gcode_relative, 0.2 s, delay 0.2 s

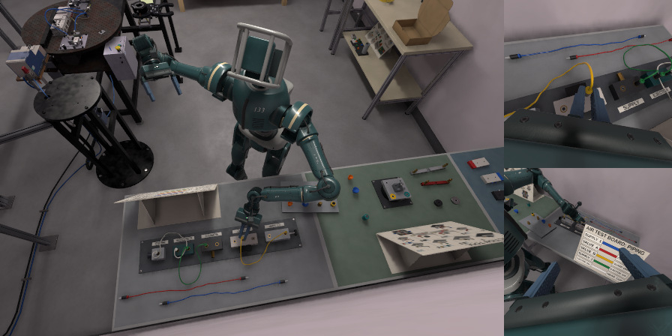R 331 -262 1361, 35 74 -58, 93 -19 32, 110. L 535 276 981, 69 19 -70, 26 -97 0, 12. Base. Camera 744 440 2099, -41 -26 -88, -58 81 3

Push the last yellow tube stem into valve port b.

T2 G91 G1 X-1.2 Y-0.1 Z-9.8 A0.0 B0.0 C0.0 S0.2
